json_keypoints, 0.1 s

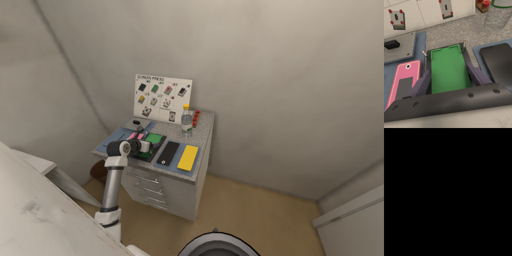R 579 484 30, 76 16 -62, 20 -98 0, 85. Base. Camera 245 39 555, 68 36 -64, 46 -89 0
{"arm": {"points": [487.3, 465.3, 104.8, 568.4, 536.1, 30.0, 589.7, 432.8, 29.7]}, "base": [0.0, 0.0, 0.000]}

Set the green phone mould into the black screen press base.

{"arm": {"points": [487.6, 465.4, 104.0, 567.3, 542.6, 29.2, 591.3, 426.6, 28.8]}, "base": [-0.1, 0.0, 0.000]}
